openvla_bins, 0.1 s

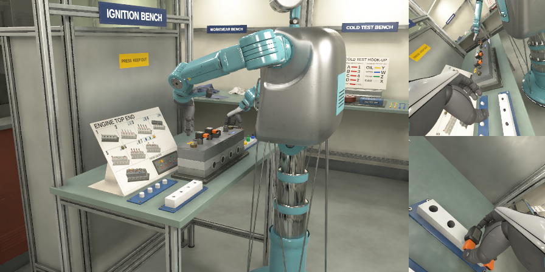R 163 -37 2141, 0 97 25, -88 -12 47, 33, tips 15 14 124, 15 79 125, 6 44 70. L -55 -20 1310, 0 97 25, 3 25 -97, 32, tips 16 -23 124, 24 -70 125, 6 -70 125. Base. Camera 572, 0 -97 -25

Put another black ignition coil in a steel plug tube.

128 121 126 128 128 128 47 128 128 128 128 128 128 128 128 127 128 128 128 128 128 128 85 128 128 128 128 128 128 128 128 128 128 128 128
